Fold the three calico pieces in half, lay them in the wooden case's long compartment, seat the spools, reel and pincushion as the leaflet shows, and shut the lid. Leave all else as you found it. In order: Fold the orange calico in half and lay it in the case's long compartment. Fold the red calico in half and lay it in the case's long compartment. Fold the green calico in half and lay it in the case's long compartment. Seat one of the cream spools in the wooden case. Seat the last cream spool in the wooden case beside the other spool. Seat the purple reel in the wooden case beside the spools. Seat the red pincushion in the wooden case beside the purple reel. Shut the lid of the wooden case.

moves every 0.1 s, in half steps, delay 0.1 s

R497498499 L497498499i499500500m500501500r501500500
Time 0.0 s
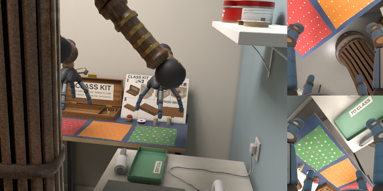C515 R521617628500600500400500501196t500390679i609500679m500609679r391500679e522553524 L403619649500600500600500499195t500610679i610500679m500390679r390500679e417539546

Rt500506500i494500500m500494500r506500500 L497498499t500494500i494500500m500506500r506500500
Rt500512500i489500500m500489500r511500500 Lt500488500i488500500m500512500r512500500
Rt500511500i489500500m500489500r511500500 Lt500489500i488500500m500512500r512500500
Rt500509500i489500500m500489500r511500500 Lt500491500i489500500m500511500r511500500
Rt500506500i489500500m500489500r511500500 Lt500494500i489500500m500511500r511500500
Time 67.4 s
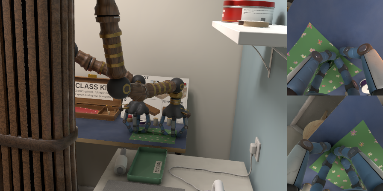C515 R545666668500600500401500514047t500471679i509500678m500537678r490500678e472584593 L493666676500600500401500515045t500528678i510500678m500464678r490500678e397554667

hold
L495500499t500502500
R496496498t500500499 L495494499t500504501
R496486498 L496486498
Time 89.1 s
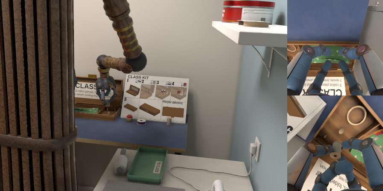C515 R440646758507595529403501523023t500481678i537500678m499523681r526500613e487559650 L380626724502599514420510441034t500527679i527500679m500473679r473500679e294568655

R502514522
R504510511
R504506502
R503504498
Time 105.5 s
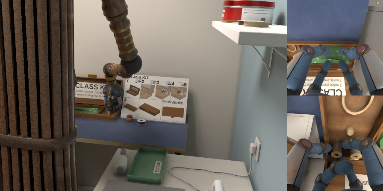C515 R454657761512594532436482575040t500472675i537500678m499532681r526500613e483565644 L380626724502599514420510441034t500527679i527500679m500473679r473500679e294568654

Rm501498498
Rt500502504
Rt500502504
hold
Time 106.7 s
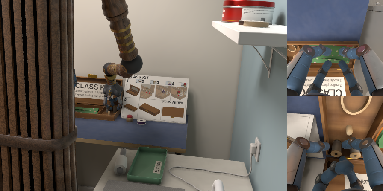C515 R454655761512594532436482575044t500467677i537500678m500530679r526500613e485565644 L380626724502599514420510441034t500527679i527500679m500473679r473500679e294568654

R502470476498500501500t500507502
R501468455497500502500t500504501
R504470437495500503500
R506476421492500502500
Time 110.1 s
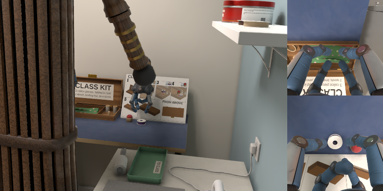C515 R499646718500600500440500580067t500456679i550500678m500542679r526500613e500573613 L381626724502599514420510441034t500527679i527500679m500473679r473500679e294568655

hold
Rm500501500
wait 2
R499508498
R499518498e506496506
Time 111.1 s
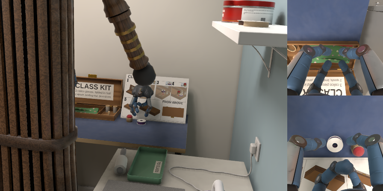C515 R499655718500600500440500580071t500455679i552500679m500545679r526500613e499573614 L381626724502599514420510441034t500527679i527500679m500473679r473500679e294568655

R499542498
R501532497
R498522497
R499512498
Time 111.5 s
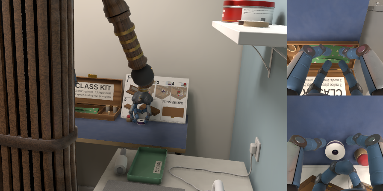C515 R499664718500600500441500581071t500455679i552500679m500545679r526500613e498573615 L380626724502599514420510441034t500527679i527500679m500473679r473500679e294568655

hold
R499498498
hold
hold
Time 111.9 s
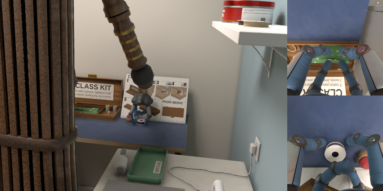C515 R499665718500600500441500581071t500455679i552500679m500545679r526500613e498573615 L380626724502599514420510441034t500527679i527500679m500473679r473500679e294568655

Rt500513500m500492501
hold
Rm500491500
Rm500492499
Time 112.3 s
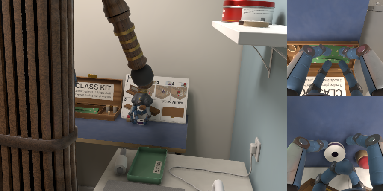C515 R499665718500600500441500581053t500466679i552500679m500539680r526500613e498573615 L380626724502599514420510441034t500527679i527500679m500473679r473500679e294568655

Rm500491498
Rt500503499m500488497
Rt500504499m501487496
Rt500506498m501487495
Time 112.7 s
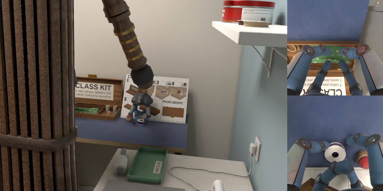C515 R499665718500600500441500581049t500466680i552500679m500534680r526500613e498573615 L380626724502599514420510441034t500527679i527500679m500473679r473500679e294568655

Rt500509497m501486494
Rt500511495m501485493
hold
hold
R501490497
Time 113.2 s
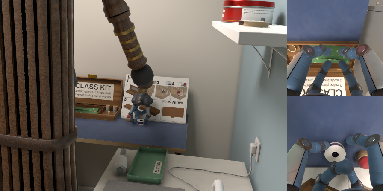C515 R499665718500600500441500581048t500466679i552500679m500534679r526500613e498573615 L381626724502599514420510441034t500527679i527500679m500473679r473500679e294568655

R501478497t500503499m500497499
R496464498t500504498m500496498
R493454500t500506498m499494497e511494503
R479450501500498500500t500508497m499491496
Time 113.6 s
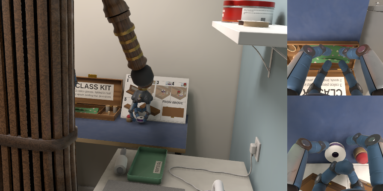C515 R498658718500600500441500581050t500466679i552500679m500535680r526500613e498573614 L381626724502599514420510441034t500527679i527500679m500473679r473500679e294567655

R464454503t500509497m500488496
R439468507497496499500t500510496m501486495
R422480510497496499500
R410488514500496500500
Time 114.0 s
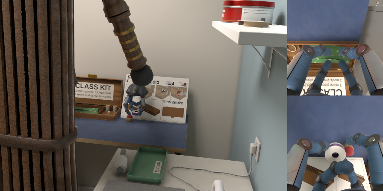C515 R486650719500600500439501579048t500467679i552500679m499535680r526500613e496573616 L381626724502599514420510441034t500527679i527500679m500473679r473500679e294567655

R407494516500496500500
R408496522498494501500e490486550
R415496533498494501500
R421498547500496500500
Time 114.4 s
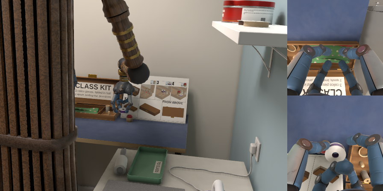C515 R466650725501600498436502577048t500467679i552500679m499535680r526500613e492571626 L380626724502599514420510441034t500527679i527500679m500473679r473500679e294567655

R427498558500496500500
R433500563500494500500
R439502565
R451506558501496502500
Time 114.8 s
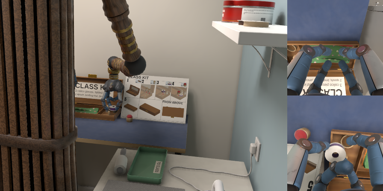C515 R450650739502600497433503575048t500467679i552500679m499535680r526500613e486563645 L380626724502599514420510441034t500527679i527500679m500473679r473500679e294567655

R466512548
R481516535
R492516521
R499512510
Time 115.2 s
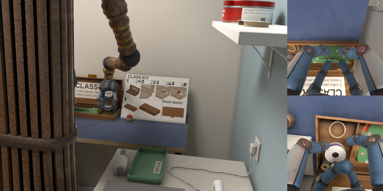C515 R444654748502600497432503574048t500467679i552500679m499535680r526500613e480557655 L380626724502599514420510441034t500527679i527500679m500473679r473500679e294567654

R504508502
hold
hold
R501498497
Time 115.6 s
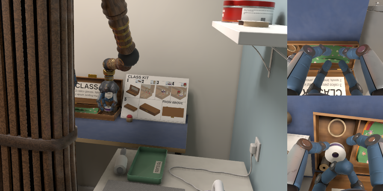C515 R444655749501600498432502574048t500467679i552500679m499535680r526500613e479557655 L380626724502599514420510441034t500527679i527500679m500473679r473500679e294567654

hold
hold
R502500496503500501500
hold
R504504495503500501500
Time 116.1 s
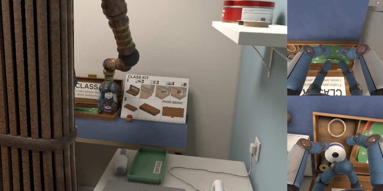C515 R444656748501600499432501574048t500467679i552500679m499535680r526500613e479558654 L380626724502599514420510441034t500527679i527500679m500473679r473500679e294567654

R504508495504498502500
R504512495
R503514498
R501518497
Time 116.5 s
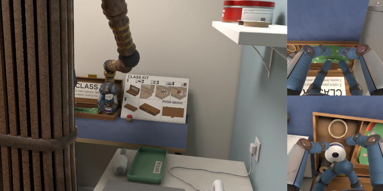C515 R445659748500600500432500573048t500467679i552500679m499535680r526500613e479559653 L380626724502599514420510441034t500527679i527500679m500473679r473500679e294567654

R501520497
R501516497
R501510497
hold
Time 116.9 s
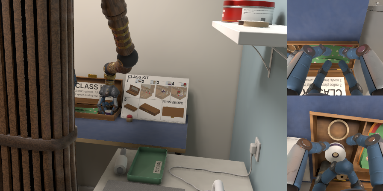C515 R445663748500600500432500573048t500467679i552500679m499535680r526500613e478559654 L380626724502599514420510441034t500527679i527500679m500473679r473500679e294567654

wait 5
R502498496
hold
R502498496
hold
hold
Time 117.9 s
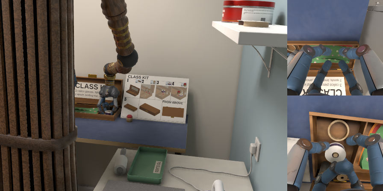C515 R445663748500600500432500573048t500467679i552500679m499535680r526500613e478559654 L380626724502599514420510441034t500527679i527500679m500473679r473500679e294567654

Rt500490500m500507500
Rt500487499m500508500
Rt500489498m500508499
Rt500495500m500506500
Rt500502501m500501500
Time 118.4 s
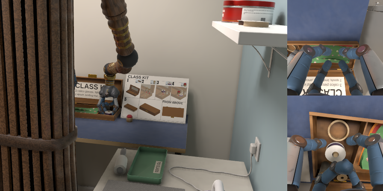C515 R445663748500600500432500573068t500455678i552500679m499543679r526500613e478559654 L380626724502599514420510441034t500527679i527500679m500473679r473500679e294567654

Rt500504501
Rt500504500m501499500
hold
Rt500501500
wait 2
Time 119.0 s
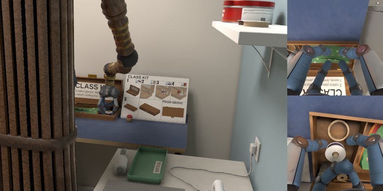C515 R445663748500600500432500573064t500460679i552500679m500543679r526500613e478559654 L380626724502599514420510441034t500527679i527500679m500473679r473500679e294567654

R501490497
R501482497
R501472495e514494503
R504462488e521498497
